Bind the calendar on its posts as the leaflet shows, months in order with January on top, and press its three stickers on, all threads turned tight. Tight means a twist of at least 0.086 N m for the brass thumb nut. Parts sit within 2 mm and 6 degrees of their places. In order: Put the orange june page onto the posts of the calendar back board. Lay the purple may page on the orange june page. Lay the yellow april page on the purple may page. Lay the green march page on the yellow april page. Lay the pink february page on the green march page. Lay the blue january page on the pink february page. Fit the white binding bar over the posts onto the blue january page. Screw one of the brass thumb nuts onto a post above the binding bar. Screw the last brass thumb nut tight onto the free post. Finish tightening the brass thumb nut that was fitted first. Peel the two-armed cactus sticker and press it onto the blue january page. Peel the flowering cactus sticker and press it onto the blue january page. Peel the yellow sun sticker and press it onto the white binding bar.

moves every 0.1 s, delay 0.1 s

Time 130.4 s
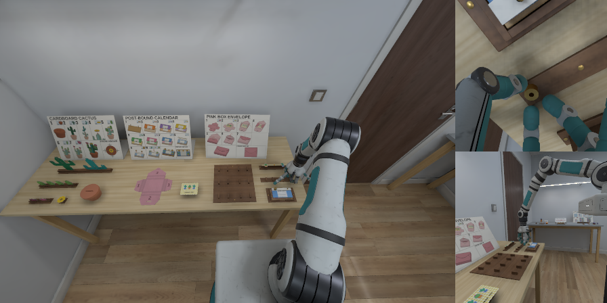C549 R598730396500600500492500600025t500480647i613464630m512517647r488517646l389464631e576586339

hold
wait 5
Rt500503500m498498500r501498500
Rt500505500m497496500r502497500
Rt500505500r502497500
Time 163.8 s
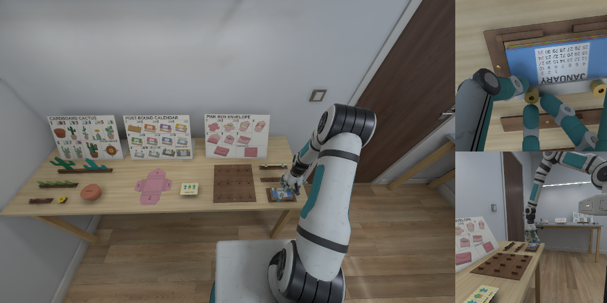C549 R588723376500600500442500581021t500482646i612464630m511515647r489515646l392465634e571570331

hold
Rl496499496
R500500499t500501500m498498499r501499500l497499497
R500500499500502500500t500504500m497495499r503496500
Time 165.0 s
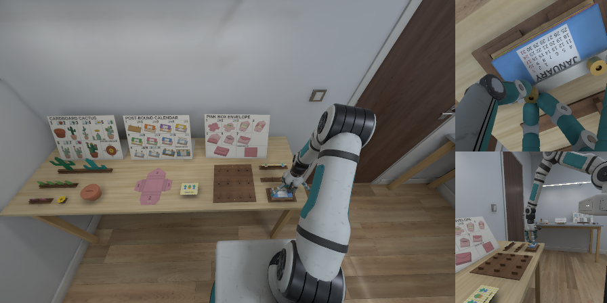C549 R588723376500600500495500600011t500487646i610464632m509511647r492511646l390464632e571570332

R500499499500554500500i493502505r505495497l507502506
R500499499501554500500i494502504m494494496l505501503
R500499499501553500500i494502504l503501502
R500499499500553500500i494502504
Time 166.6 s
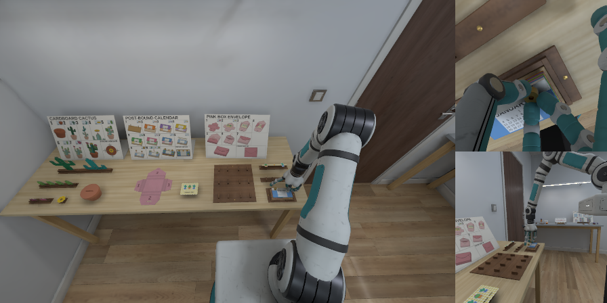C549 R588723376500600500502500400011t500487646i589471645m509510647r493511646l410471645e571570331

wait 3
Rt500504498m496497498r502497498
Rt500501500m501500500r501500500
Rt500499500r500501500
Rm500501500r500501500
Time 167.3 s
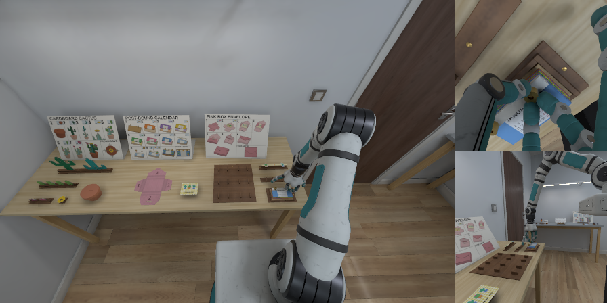C549 R588723376500600500484500401012t500486647i589471645m510510647r492511647l411471645e571570332

Rt500499500m500501500r499501500
Rt500499500m500502500r499501500
Rt500497500m502503500r498502500
Rt500497499
Ri506498497r498502500l494498497
Rt500499500i512496493m500502500l487496492
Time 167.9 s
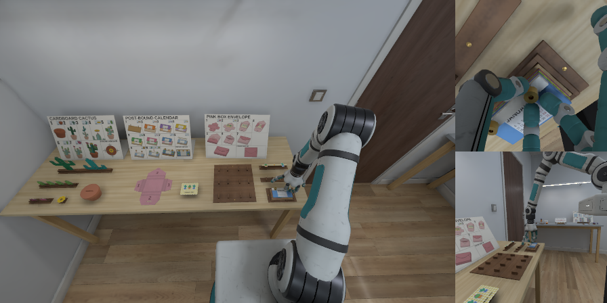C549 R588723376500600500484500401019t500482646i589471645m512513647r491514647l411471645e571570332

R500497499i513496492l487496492
R500492499i513496492l487496491
R500488499i510497493l489496492
R500487499500501500500i508498494l491497493
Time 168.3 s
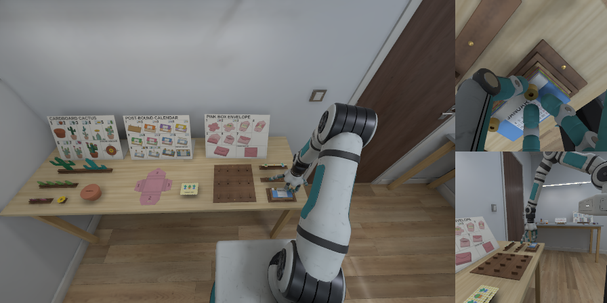C549 R588721376500600500484500401021t500482646i604466636m511515647r490515647l396466636e571569331

R500490499i507498494l493498494
hold
hold
hold
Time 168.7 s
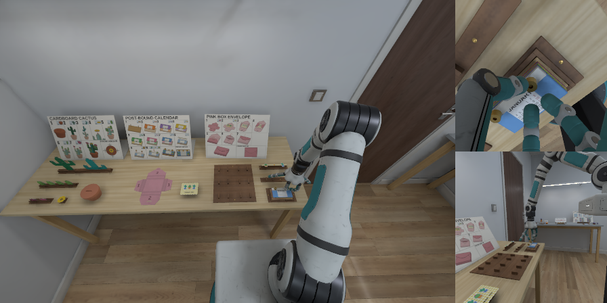C549 R587718376500600500483500401021t500482646i612464630m511515647r490515647l388464630e570566329

hold
Rt500499501r499501500
Rt500490504m506508503r493509503
Rt500467508m519527507r480527507
Rt500447504m533546503r468544504
Rt500444498m535549497r467545499
Rt500457492m526536493r474536493
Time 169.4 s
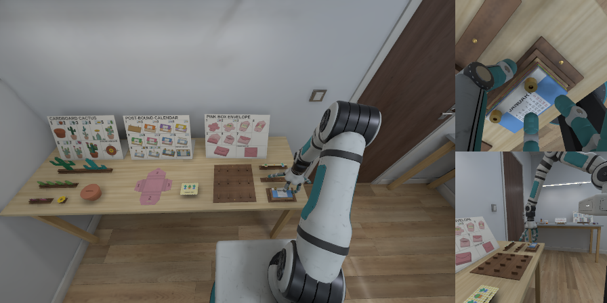C549 R588718376500600500483500401077t500452654i612464630m527537654r473537653l388464629e570566329

Rt500476493
hold
hold
hold
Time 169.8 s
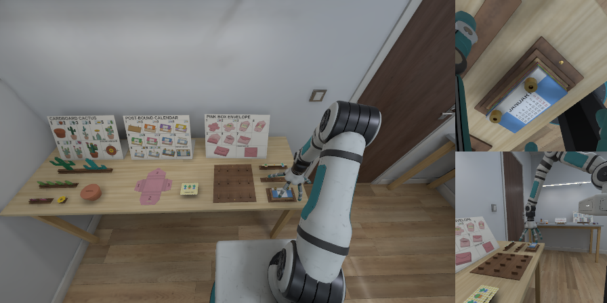C549 R588718376500600500483500401158t500409646i612464630m552572647r448571647l388464629e570566329

R500499499501478500500t500509501m499499500r501498500
R500499499501456500500t500515501m497496500r504495500
R500499499500448500500m495493500r505492500
R500499499500447500500t500509500m494491500r506492500
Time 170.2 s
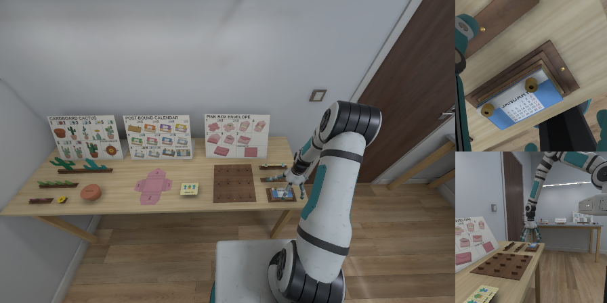C549 R587718376500600501515501401156t500417647i612464630m551571647r449570647l388464629e570566329

R500499500500447500500t500505499m494492499r506492499
R501499499500447500500t500504500m494492500r506491500
R500499499500447500500t500504500m494492500r507491500
R500499499500448500500t500505500m493491500r507491500
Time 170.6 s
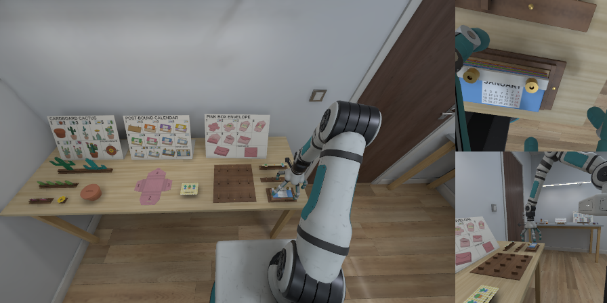C549 R588718376500600500581500441132t500427647i612464630m544560647r457560646l388464629e570566329

R500499499500448500500t500506500m493491500r507491500
R500500499500447500500t500507500m494491500r507490500
R500500499500447500500t500507500m494491500r507490500
R500499500500447500500t500508500m494491500r507490500
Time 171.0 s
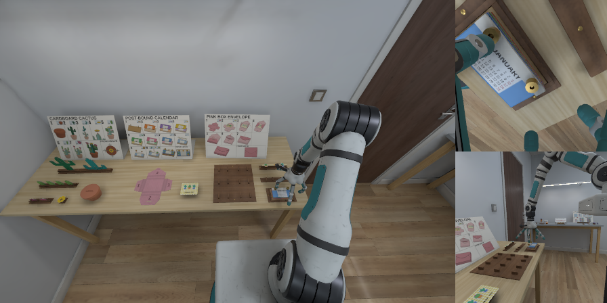C549 R587718376500600500599500515110t500433647i612464630m536550647r465549647l388464629e570566329

R500499500500447500500t500508500m493491500r507490500
R500499499500447500500t500508500m493491500r507490497
R500499499500448500500t500508500m493490496r507490493
R501499499500448500500t500509500m493490492r507491490
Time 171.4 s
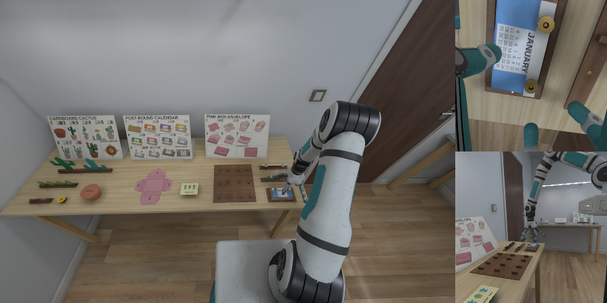C549 R587718376500600500559500581086t500443647i612464630m529540647r473537646l388464629e570566329

R501499499500447500500t500510500m493491489r506492489
R500499499500447500500t500511496m494492489r506492492
R500499499500447500500t500511493m494492493r506492496
R500499499500447500500t500511489m494491496r506491498
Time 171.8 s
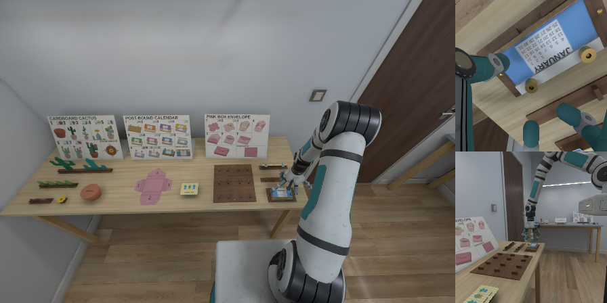C549 R588718376500600500485500599059t500454646i612464630m520528636r481526634l388464629e570566329

R500499499500447500500t500511489m494491499r503495499
R500499499500448500500t500511492m497495499r503495499
R500500500500448500500t500510496m497496500r503496500
R500500500500447500500t500507499m497497500
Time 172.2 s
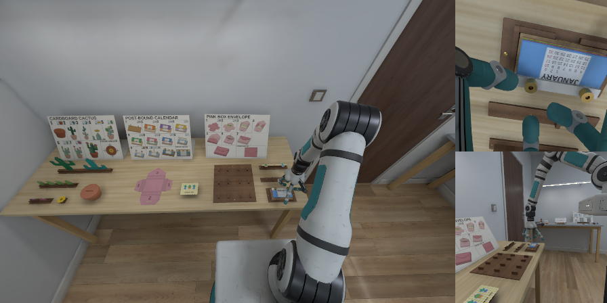C549 R588718376500600500419500559036t500469634i612464630m514519633r486519632l388464629e570566329

R500499499500447500500t500506500
R500499499501447500500t500505500
R500499499501447500500t500501500
R500499499500447500500t500504498i499500502m498497498r502497498l502500502
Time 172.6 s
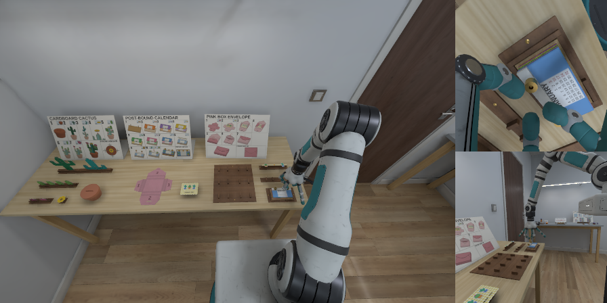C549 R588718377500600500401500484025t500477633i612464630m511516633r489516633l388464629e571566329

R500499499500447500500t500501500i501500500m501500500r500501500l499500500
R500499499500451500500t500502499m499499499r501499499l500499500
R500499499500469500500t500501501m501501501r499501501l499500499
R500499499
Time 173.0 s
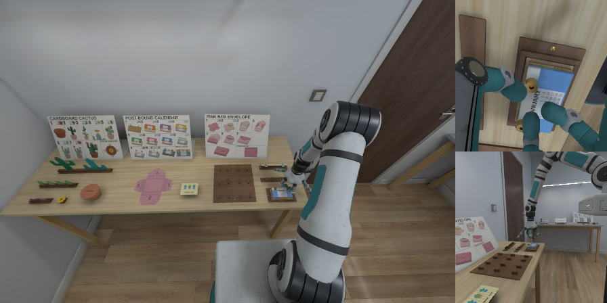C549 R588718376500600500440500420022t500479632i612464630m511515632r489515632l387463629e571566329

Rr499501501
hold
hold
Rl497499497
R500501499
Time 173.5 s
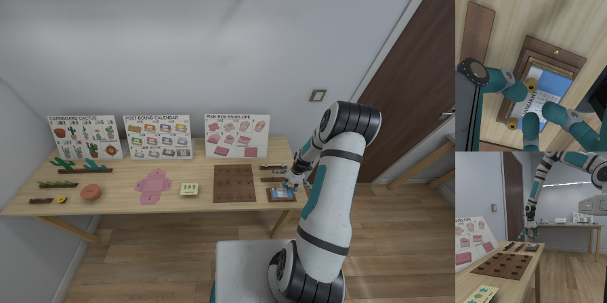C549 R588718376500600500448500415023t500480633i613464629m511515633r488516633l389464631e571566329

R500509499
R500517499
R500519499
R500516499
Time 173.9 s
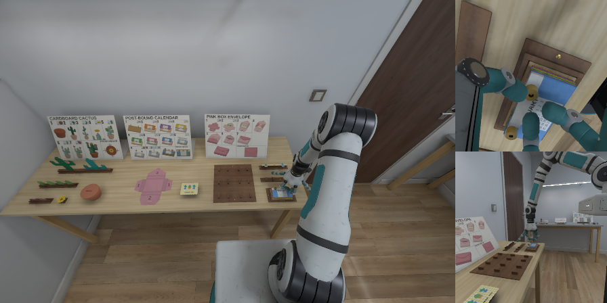C549 R588723376500600500448500415023t500480633i613464629m511515633r488516633l388464630e571569331

R500509499
hold
hold
hold
hold
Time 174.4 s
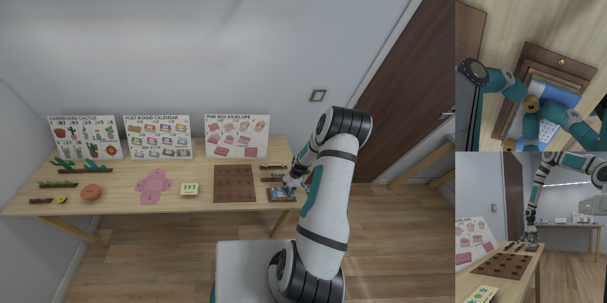C549 R587726376500600500448500415023t500480633i613464629m511515633r488516633l388464630e572573333

Rt500504500m498497500r502497500l499500499
Rt500505500m497496500r503496500
Rt500505500m497496500r503496500
Rt500505500m497496500r503496500
Rt500500499m497496500r503496500l498499498
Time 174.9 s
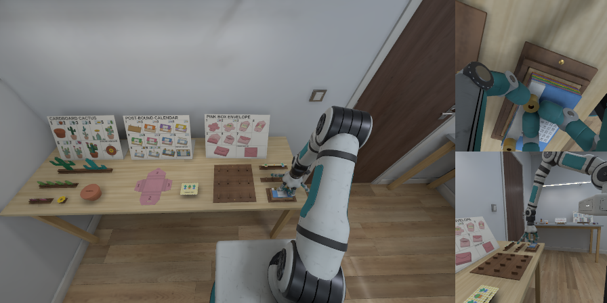C549 R587726376500600500448500415014t500485633i613464629m509512633r491512633l389464631e572573333

Rt500501499m499499499r501499499
Rt500507495i498501502m496495495r504495495l499499499
Rt500514490i495501505m493491490r507491490l503501502
Rt500517486i494502505m491487487r509488487l506502505
Ri494502505r509488488l506502505
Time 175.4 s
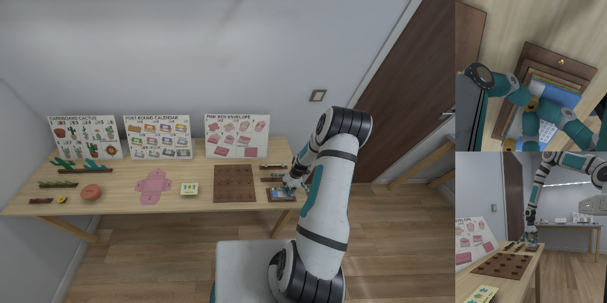C549 R587726376500600500448500415010t500487632i611464631m507511632r492511632l389464631e572573333

Rt500516487i493502506r509487488l506502505
R500499499500502500500i496501503l506502505
R500499499500507500500i497501502l506502504
R500499499500514500500l506502504
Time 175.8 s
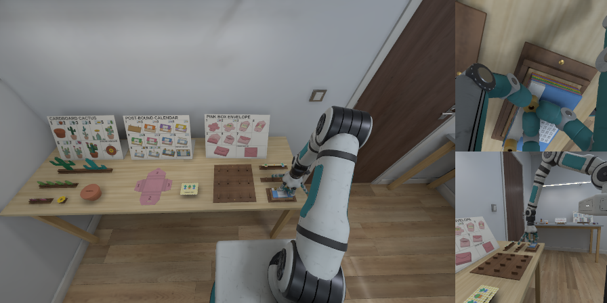C549 R588726376500600500447500415010t500487632i602467639m508511632r492511632l396466637e572573333

R500499499500519500500i498501501l505502503
R500499499500521500500i497501502l506502504
R500499499500521500500
R500499499500520500500i496501502m488488488r507487489l505501503
